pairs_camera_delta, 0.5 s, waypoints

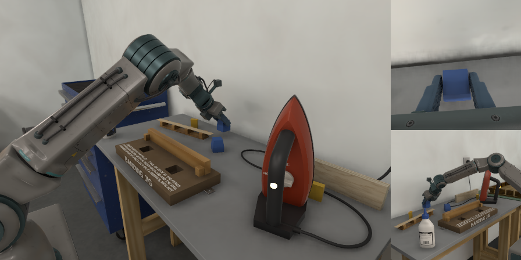R 115 -34 959, 59 53 61, 58 26 -77, 38. Base. Camera 364, -2 -94 -34

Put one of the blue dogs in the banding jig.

position x=-64 y=-99 z=-77 rotation rx=+0.0 ry=-0.4 rz=-0.2 grip=-10 | base forward=+0 left=+0 turn_left=+0.0
